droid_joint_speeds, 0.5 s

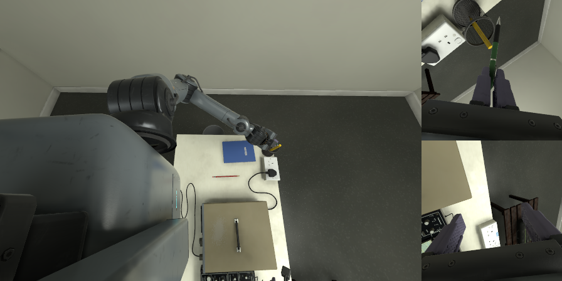R joints -15 -6 0 122 22 -76 66, 431 -260 275, 48 -2 -87, 87 -3 48, 94. L joints 4 48 -36 103 -3 -47 10, 520 316 231, 69 7 -72, 52 65 56, 11. Torso joints 663. Base. Camera 164 56 991, 3 36 -93, 100 -7 0

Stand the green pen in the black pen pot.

[0.00, 0.00, 0.00, 0.00, 0.00, 0.00, 0.00, 0.00, -0.08, -0.28, 0.44, -0.08, -0.09, -0.04, 0.71, 1.00, 0.000, 0.000, 0.000, 0.000]
